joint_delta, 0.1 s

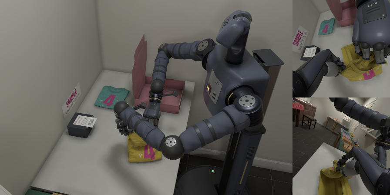R joints 47 56 -78 128 52 -29 17, 380 -35 161, 3 37 -93, 48 81 34, 0, tips 15 37 124, 22 50 126, 9 52 126, -12 47 121, -28 49 109. L joints 71 11 -80 74 87 -74 -23, 504 -46 152, -18 25 -95, -7 96 27, 0, tips 12 -47 123, 22 -48 125, 1 -53 126, -13 -47 121, -28 -49 109. Torso joints 728. Base. Camera 633 1029 1264, -15 -76 -63, -98 19 0

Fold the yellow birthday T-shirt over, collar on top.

R503495497498504499495500t506539478i496475487m496487492r500500500l500500500 L499506501506500500502500t508466478i496522488m504514493r500499500l500499500 B500500493
